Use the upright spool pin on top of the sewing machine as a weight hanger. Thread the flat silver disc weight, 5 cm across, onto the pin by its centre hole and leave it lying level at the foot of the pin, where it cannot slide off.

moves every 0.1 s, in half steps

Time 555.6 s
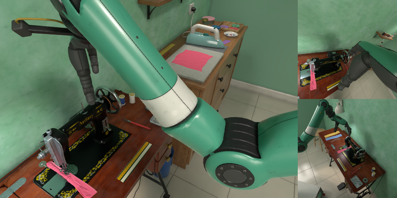C539 R462578362500600500476500597119t521486652i530630654m506630655

hold
Ri499500500m500498500
Ri497500500m500476498
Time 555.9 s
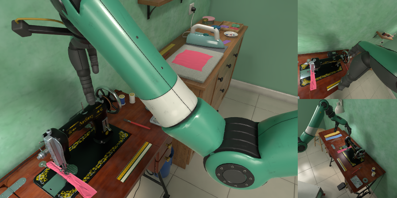C539 R462578362500600500476500597119t521486652i529630654m506629654

Ri494500500m501446482
Ri493500499m502433454
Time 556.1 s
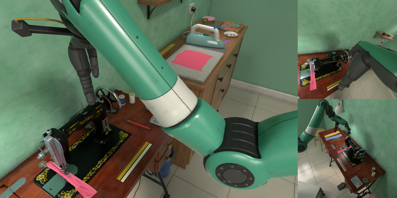C539 R462578362500600500476500597103t521486652i526629653m506590645

Rm502451448
Rm502478462
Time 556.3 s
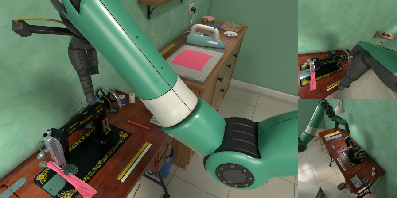C539 R462577362500600500476500597085t521486652i522626654m508557606

hold
Rm501498492
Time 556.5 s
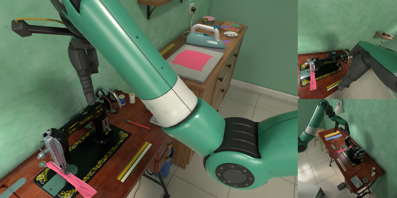C539 R462577362500600500476500597083t521486652i522625654m508554598

Ri499499500m500500494
R505508507t500506501i499494500
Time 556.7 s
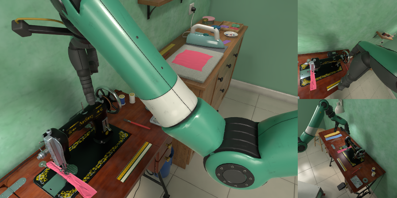C539 R462578362500600500476500597082t521486652i522623655m509554594

R513520518501502503500t500511501i500489500
R521532532499506506500t500513501i500491499
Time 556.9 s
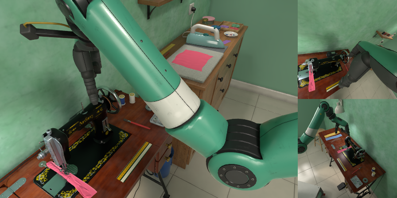C539 R464580365499600500477499597070t522494653i521615656m508555593

R527540542498508508500t500513500i500495498
R533550556500508509500t500512500i500495499
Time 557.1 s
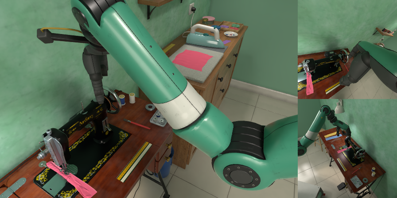C539 R467585370496600499480500598060t522502653i521612655m508555593

R540556565500508509500t500512500i500490496
R546560570500508509500t500511495i501487490
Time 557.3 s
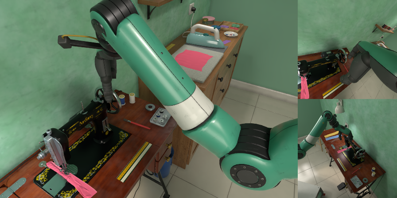C539 R471592378492600499483499599049t522509653i522604653m508555593

R547558573500508509500t501512488
R546556575501510510500t501508487i501496492
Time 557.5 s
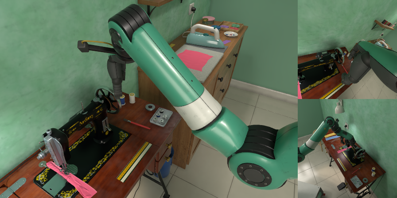C539 R476598386489599499487499599038t522518646i523598645m508555593

R546554575501510510500t502505498i500498501
R546554575500508509500t501509502i502489495m500500497
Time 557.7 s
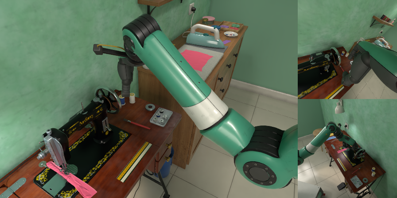C539 R481604395485599500490499600035t523520644i523597645m508555593

R548554576500508509500t500500498i500499498m500499500
R548552576501508510500t499498495i500502497m500500501
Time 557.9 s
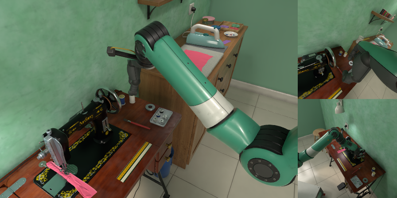C539 R486610403482598500493499600029t523523643i524592642m508554592

R549552574501510510500
R548554576501510510500t500498498
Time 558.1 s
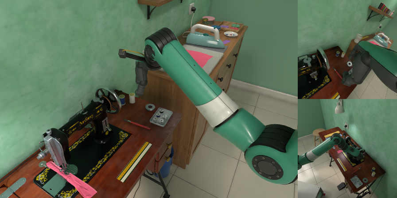C539 R491616412478598500497499600035t523520640i523596642m508555593

R548556576502508508500
R547558573501508507500
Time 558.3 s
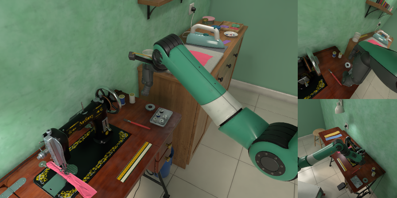C539 R496623420476597501500499600035t523520640i523596642m508555593

R545560572500510509500
R543564568501510510500
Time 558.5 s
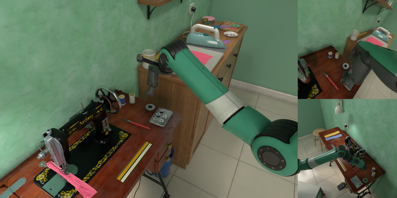C539 R501629428472596501504500600035t523520640i523596642m508555593

R540568565501508510500
R537572558501506507500
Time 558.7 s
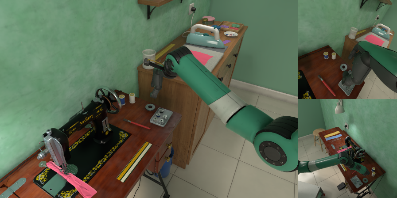C539 R505637435469595502506500600035t523520640i523596642m508555593

R532572554
R525566543
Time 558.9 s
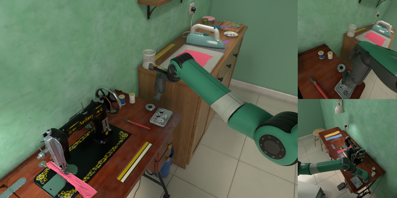C539 R509645441468595502507500600035t523520640i523596642m508555593

R518558530
R512546520
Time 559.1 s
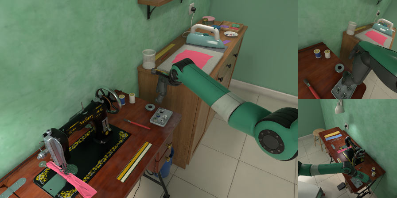C539 R511652443468595502507500600035t523520640i523596642m508555593

R507532513
R503518506
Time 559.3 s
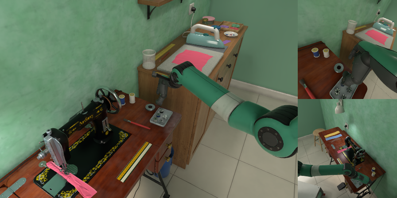C539 R511655445468595502507500600035t523520640i523596642m508555593

hold
hold
R497500501
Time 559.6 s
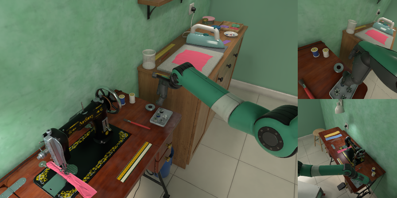C539 R511655445468595503507500600035t523520640i523596642m508555593

R486508504
R474516506503502499500
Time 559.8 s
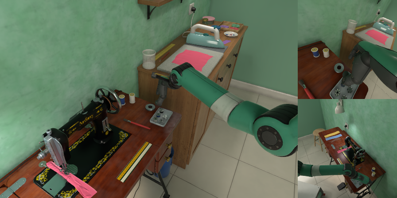C539 R510656445468595503507500600035t523520640i523596642m508555593

R466528509
R464534508503500499500
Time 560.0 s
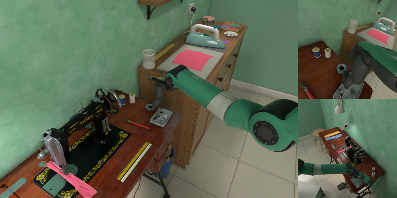C539 R506659446469595504508499600035t523520640i523596642m508555593

R472538505
R482540504504502502500
